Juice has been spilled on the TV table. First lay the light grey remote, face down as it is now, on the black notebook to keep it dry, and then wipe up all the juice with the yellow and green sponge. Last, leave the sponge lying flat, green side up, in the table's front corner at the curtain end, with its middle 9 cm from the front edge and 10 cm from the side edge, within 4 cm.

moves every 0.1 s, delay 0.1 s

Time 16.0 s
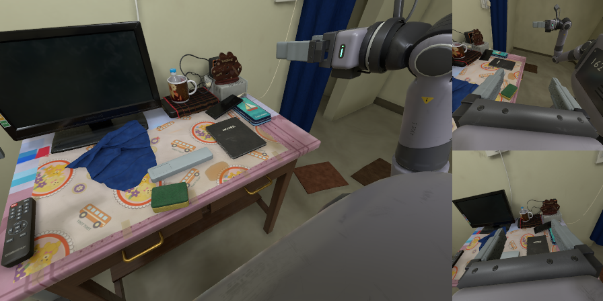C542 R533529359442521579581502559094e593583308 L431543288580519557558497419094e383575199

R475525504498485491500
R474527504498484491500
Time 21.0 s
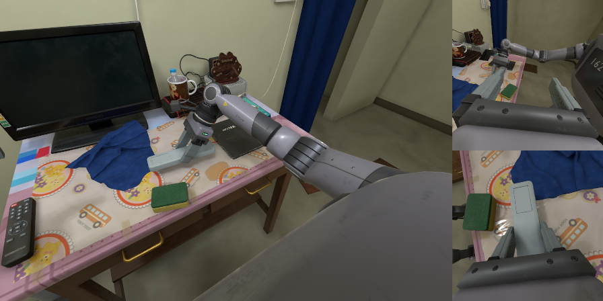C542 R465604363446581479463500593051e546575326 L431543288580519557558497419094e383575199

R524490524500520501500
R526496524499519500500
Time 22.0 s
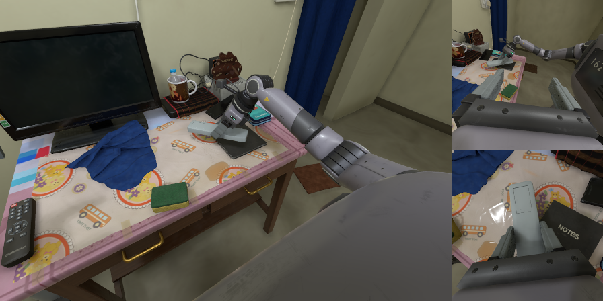C542 R493601390445581520534500594051e567577325 L431543288580519557558497419094e383575198

R528503524500519500500
R525511522500518500500
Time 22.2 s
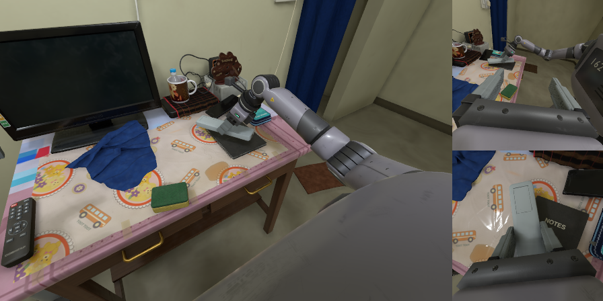C542 R498602395448581528547500588051e569577324 L431543288580519557558497419094e383575199

R521517518500517500500
R512512510500511500500e501507495
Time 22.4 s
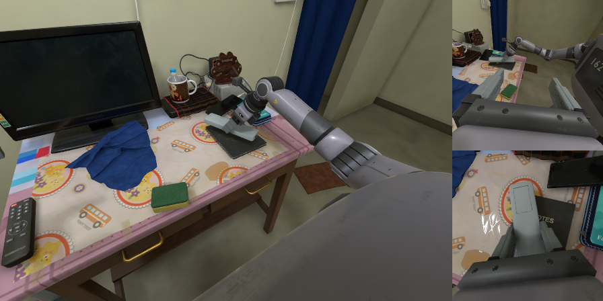C542 R503606399452581534558500581051e571577323 L431543288580519557558497419094e383575198

R505504504
R500500500
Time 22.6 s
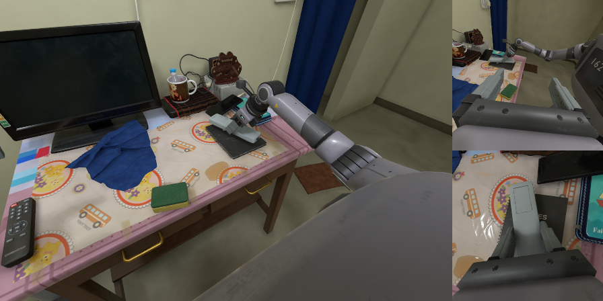C542 R504607400453581536561500579051e570579323 L431543288580519557558497419094e383575199

hold
hold
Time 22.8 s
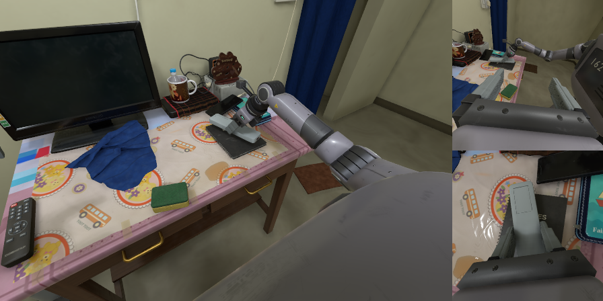C542 R504607400453581536561500579051e570579323 L431543288580519557558497419094e383575199

hold
R500505500
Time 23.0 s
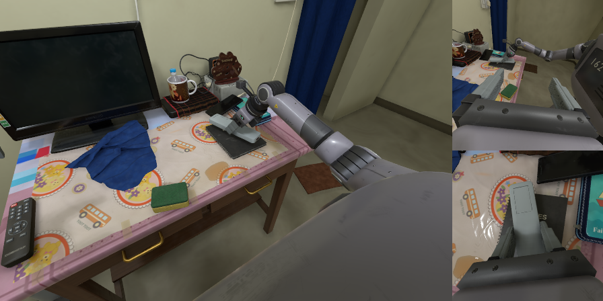C542 R504607400453581536561500579051e570579323 L431543288580519557558497419094e383575199

R499510500501499500500
R499512499
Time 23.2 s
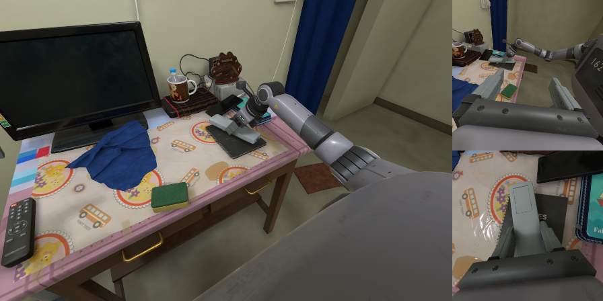C542 R504609400453581536561500579051e570579322 L431543288580519557558497419094e383575199

R499510499500500500525
hold
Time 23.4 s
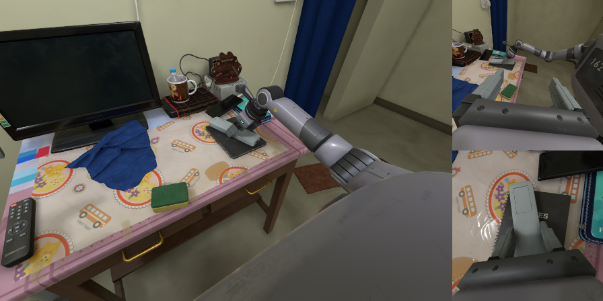C542 R504611400453581536561500579051e570580322 L431543288580519557558497419094e383575199

R500502500
hold
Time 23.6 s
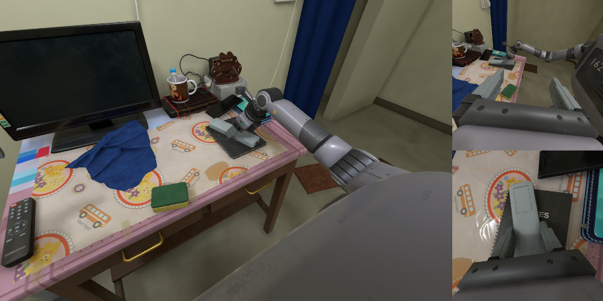C542 R504612400453581536561500579051e570580322 L431543288580519557558497419094e383575199

hold
hold
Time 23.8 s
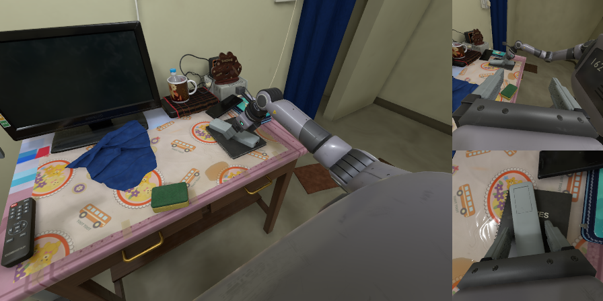C542 R504612400453581536561500579076e570580322 L431543288580519557558497419094e383575199

hold
hold
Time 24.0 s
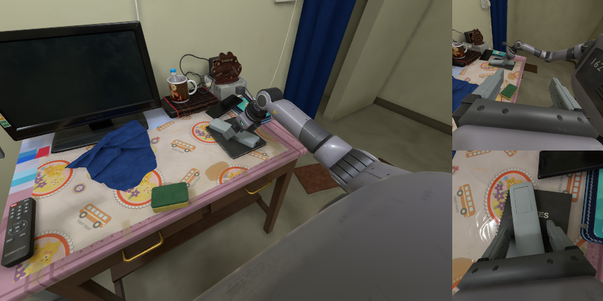C542 R504612400453581536561500579076e570580322 L431543288580519557558497419094e383575199

R506485495
R511470489500499500500
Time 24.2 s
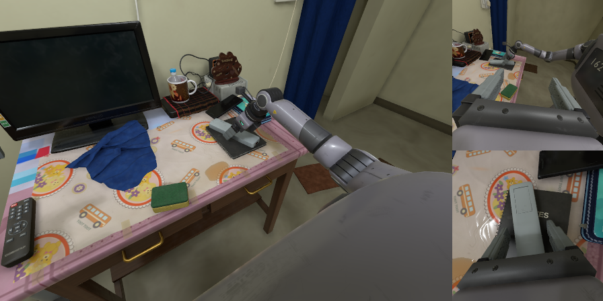C542 R505610399453581536561500579076e571580322 L431543288580519557558497419094e383575198

R512460480500496500500
R506462470500491500506
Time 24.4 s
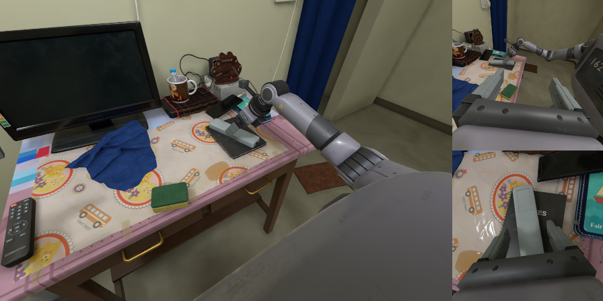C542 R507601396452581535559500581076e576578322 L431543288580519557558497419094e383575199

R492473461500486500500
R478487454500483499510
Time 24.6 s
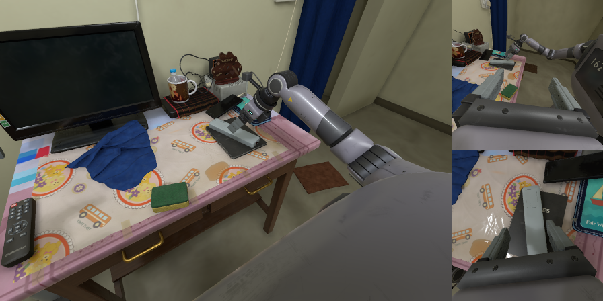C542 R507595388449580531551499586076e580576321 L431543288580519557558497419094e383575199

R470498451499481499500e497508496
R468503452499481499514
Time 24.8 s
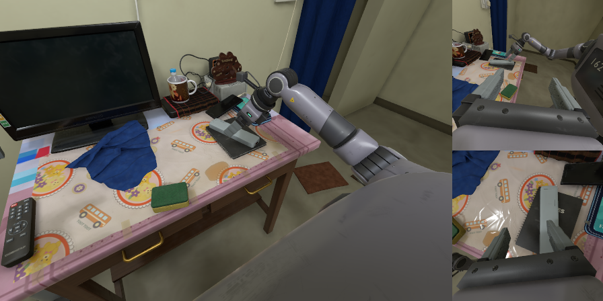C542 R501594377447581524539499592086e580578320 L431543288580519557558497419094e383575199

R466504452499481499500
R466505452499481499500
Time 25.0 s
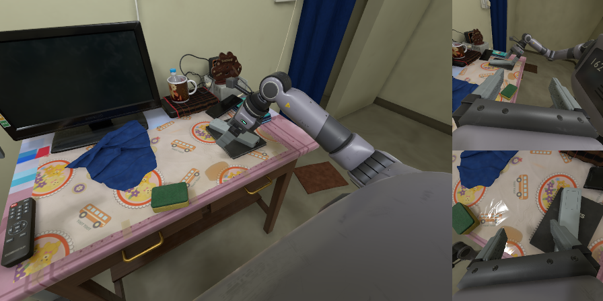C542 R494595367445582516526499596090e578579320 L431543288580519557558497419094e383575199

R467504452499481499500
R468504452500481499500
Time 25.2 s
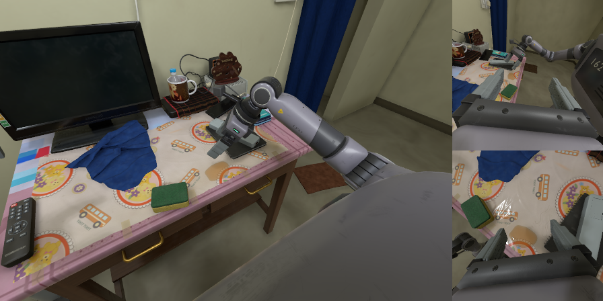C542 R487596357444582508513499599090e575581320 L431543288580519557558497419094e383575199

R468504453500481500500
R468504453499481500500e476510499
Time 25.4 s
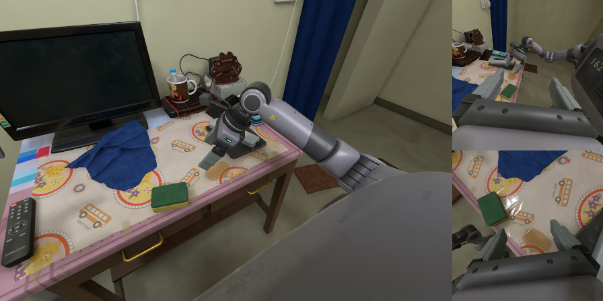C542 R481596347443582500499499600090e571582320 L431543288580519557558497419094e383575199

R468504452499481499500
R470504455500483499500
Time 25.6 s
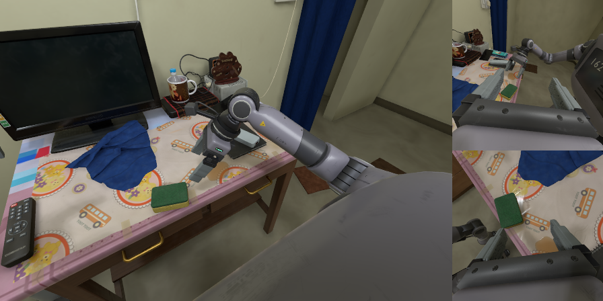C542 R474597336444583492485499599090e565584320 L431543288580519557558497419094e383575199

R481503472500489500500
R494501490
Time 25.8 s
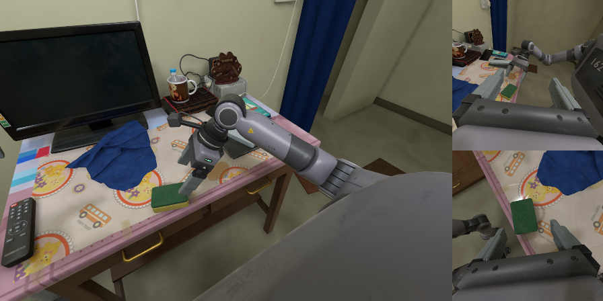C542 R469598329446583487476499597090e562585320 L431543288580519557558497419094e383575199

hold
hold
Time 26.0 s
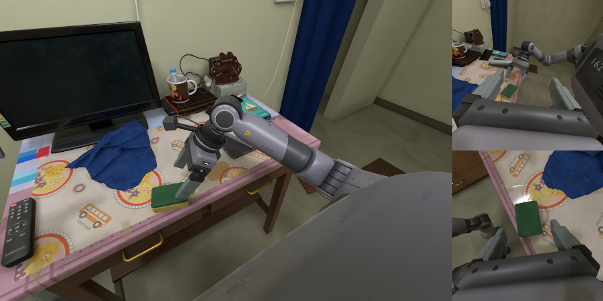C542 R469598329445583487475499597090e561585320 L431543288580519557558497419094e383575199

hold
hold
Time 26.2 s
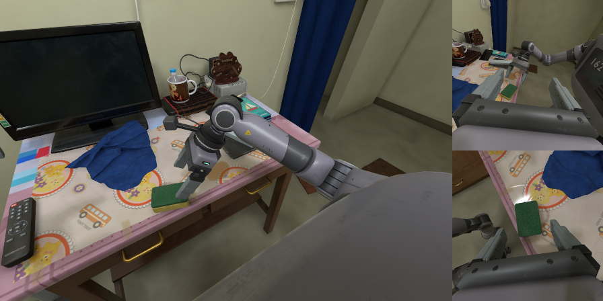C542 R469598329445583487475499597090e562585320 L431543288580519557558497419094e383575199

R500500501
hold
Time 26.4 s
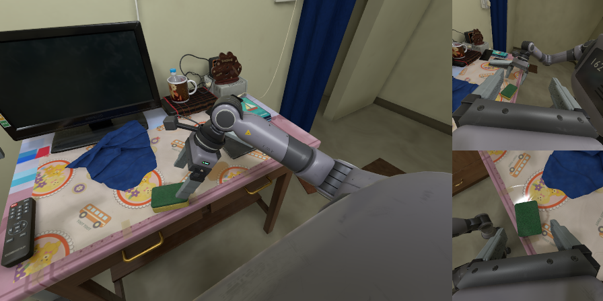C542 R469598329445583487475499597090e562585320 L431543288580519557558497419094e383575199

R500500501
hold
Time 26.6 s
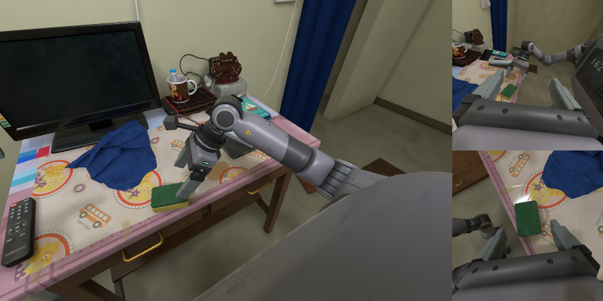C542 R469598329445583487475499597090e562585320 L431543288580519557558497419094e383575199

hold
R491515497
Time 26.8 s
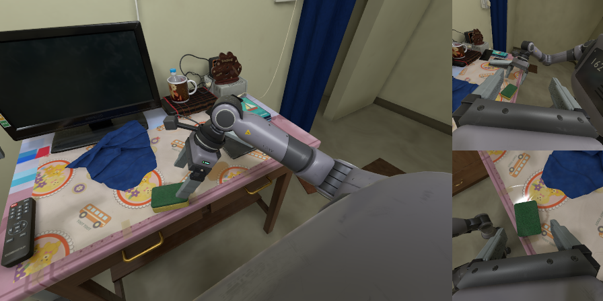C542 R469598329445583487475499597090e562585320 L431543288580519557558497419094e383575199

R482529495500500499496
R479533494
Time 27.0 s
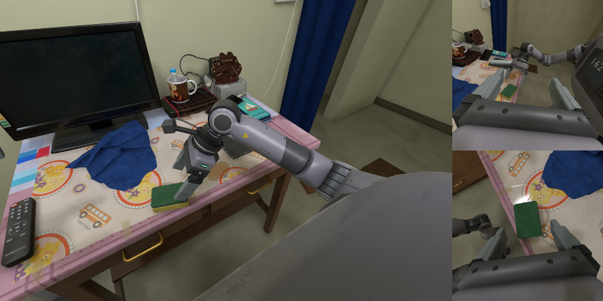C542 R466604328446583486475500597090e559587318 L431543288580519557558497419094e383575199

R483526495500500500490
R487520496
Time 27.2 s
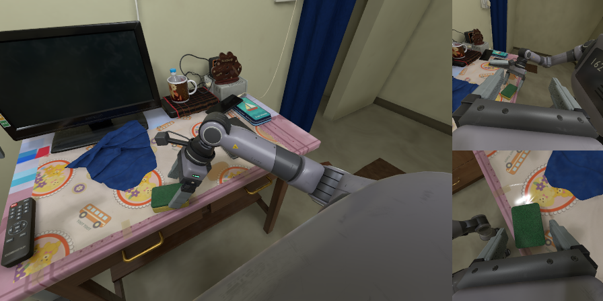C542 R462610327446583486475500597080e557589317 L431543288580519557558497419094e383575199

R490515497
R494509499500500500500
